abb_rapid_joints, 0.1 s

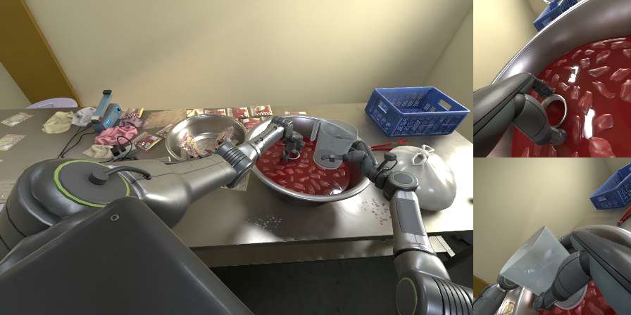R joints 53 -9 38 79 -42 0, 800 200 299, -17 96 -21, 98 17 0, 104, tips 18 -10 147, 24 114 149, 4 112 149, -15 111 145, -33 108 129. L joints 49 20 37 21 -49 -4, 869 373 105, 0 0 -100, -100 0 0, 77, tips 18 -9 148, 28 -103 149, 8 -103 149, -12 -47 76, -26 -46 69. Torso joints 877. Camera 121 57 830, 54 48 -69, 66 -75 0
T_ROB_R: MoveAbsJ [53.1,-8.6,38.4,79.2,-42.4,0.0], vmax, fine, tool0;
T_ROB_R: g_MoveTo 104.4;
T_ROB_R: Set_thumb [18.0,-9.5,147.5];
T_ROB_R: Set_index [24.1,113.7,149.0];
T_ROB_R: Set_middle [4.2,111.7,149.4];
T_ROB_R: Set_ring [-15.2,110.7,145.2];
T_ROB_R: Set_little [-32.6,108.2,129.2];
T_ROB_L: MoveAbsJ [48.5,19.7,36.8,21.0,-49.1,-4.2], vmax, fine, tool0;
T_ROB_L: g_MoveTo 76.8;
T_ROB_L: Set_thumb [17.6,-8.7,148.2];
T_ROB_L: Set_index [28.2,-103.3,149.5];
T_ROB_L: Set_middle [7.8,-103.2,149.2];
T_ROB_L: Set_ring [-11.8,-47.3,76.2];
T_ROB_L: Set_little [-25.6,-46.4,69.4];
Set_torso [876.8];

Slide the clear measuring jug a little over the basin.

T_ROB_R: MoveAbsJ [53.1,-8.6,38.6,79.1,-42.4,0.1], vmax, fine, tool0;
T_ROB_R: g_MoveTo 89.6;
T_ROB_R: Set_thumb [17.3,17.1,151.3];
T_ROB_R: Set_index [23.9,95.4,150.0];
T_ROB_R: Set_middle [5.3,99.4,149.0];
T_ROB_R: Set_ring [-15.0,106.6,145.2];
T_ROB_R: Set_little [-33.1,108.2,129.4];
T_ROB_L: g_MoveTo 78.9;
T_ROB_L: Set_thumb [17.5,-7.5,148.2];
T_ROB_L: Set_index [28.5,-104.7,149.5];
T_ROB_L: Set_middle [7.7,-103.9,149.2];
T_ROB_L: Set_ring [-12.0,-47.8,77.6];
T_ROB_L: Set_little [-25.3,-46.5,70.0];
